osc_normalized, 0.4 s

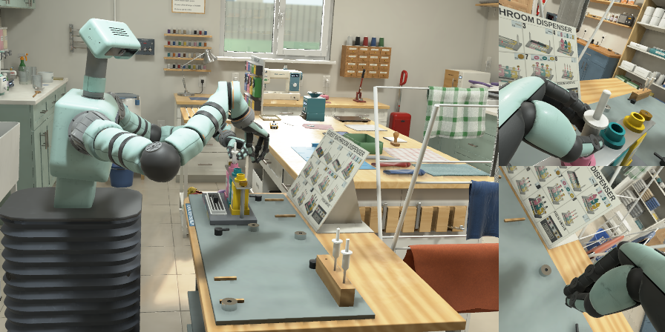R 496 -261 273, 0 0 -100, 94 34 0, 0, tips 12 34 104, 20 40 105, 5 41 105. L 501 142 187, -28 -86 -43, -94 34 -8, 12, tips 13 -23 104, 20 -48 105, 6 -47 105. Base. Camera 209 -1785 631, 17 96 -24, 99 -16 5

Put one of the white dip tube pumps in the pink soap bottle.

[0.000, 0.000, 0.000, 0.000, 0.000, 0.000, 1.00, 0.000, 0.000, 0.000, 0.000, 0.000, 0.000, 0.000, 0.000, 0.000, -0.001, 0.004, -0.064, 0.000, 0.000, 0.000, 1.00, 0.000, 0.000, 0.000, -0.002, -0.008, 0.007, 0.000, 0.000, 0.000, 0.000, 0.000, 0.000]
